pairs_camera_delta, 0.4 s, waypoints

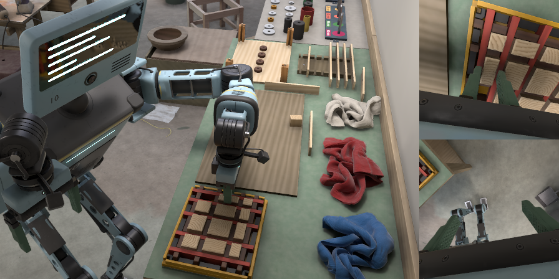R -304 164 853, 1 78 62, -60 50 -62, 110. L 53 147 1199, 2 78 62, -25 61 -76, 28. Base. Camera 930, -1 -78 -62

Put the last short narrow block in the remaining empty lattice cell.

R: position x=+0 y=+0 z=+0 | L: position x=+33 y=-59 z=+20 rotation rx=+0.0 ry=-1.7 rz=-0.8 grip=+9 | base forward=+0 left=+0 turn_left=+0.0
